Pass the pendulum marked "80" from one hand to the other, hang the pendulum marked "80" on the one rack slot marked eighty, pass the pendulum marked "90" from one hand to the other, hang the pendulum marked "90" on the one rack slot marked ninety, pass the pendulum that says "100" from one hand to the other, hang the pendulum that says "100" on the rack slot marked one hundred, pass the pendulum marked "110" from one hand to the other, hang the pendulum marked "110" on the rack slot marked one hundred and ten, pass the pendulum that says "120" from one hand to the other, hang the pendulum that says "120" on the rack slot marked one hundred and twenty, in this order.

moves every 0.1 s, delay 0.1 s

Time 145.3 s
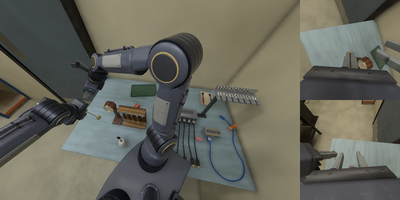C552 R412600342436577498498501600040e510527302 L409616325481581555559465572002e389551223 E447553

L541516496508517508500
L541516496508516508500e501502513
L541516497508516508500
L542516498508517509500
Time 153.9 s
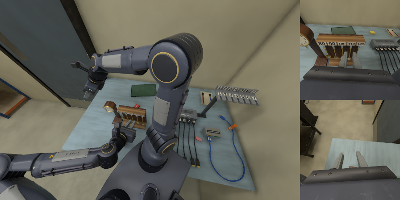C552 R412601342436577498498501600040e510527302 L470636318526550583596499471016e380591256 E447553

hold
hold
hold
hold
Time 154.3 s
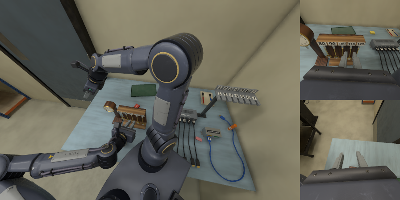C552 R412601342436577498498501600040e510527302 L470636318526550583596499471016e380592256 E447553

hold
hold
hold
hold
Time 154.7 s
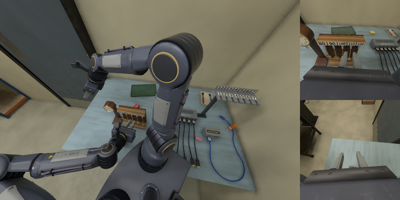C552 R412601342436577498498501600040e509527302 L470636318526550583596499471016e380592256 E447553

done
